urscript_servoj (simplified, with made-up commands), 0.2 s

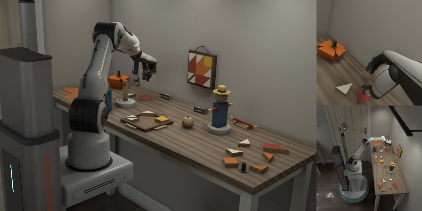R joints -37 42 67 -39 33 37, 755 479 901, 15 11 -98, 96 22 17, 54, tips 21 29 177, 34 105 178, 9 104 178, -14 57 94, -30 56 85. Torso joints 403. Base. Camera -749 -1154 1499, 67 67 -32, 71 -70 3
servoj([-0.6430, 0.7268, 1.1760, -0.6727, 0.5832, 0.6514])
rq_move(153)
set_thumb([0.021, 0.029, 0.177])
set_index([0.034, 0.105, 0.178])
set_middle([0.009, 0.104, 0.178])
set_ring([-0.014, 0.057, 0.094])
set_little([-0.030, 0.056, 0.085])
set_torso([0.403])
set_base([0.000, 0.000, 0.0000])

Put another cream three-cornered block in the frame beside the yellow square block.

servoj([-0.7249, 0.8500, 0.9585, -0.8208, 0.9034, 0.7653])
set_thumb([0.021, 0.028, 0.177])
set_ring([-0.014, 0.057, 0.093])
set_little([-0.030, 0.056, 0.084])
set_base([0.000, 0.000, -0.0002])
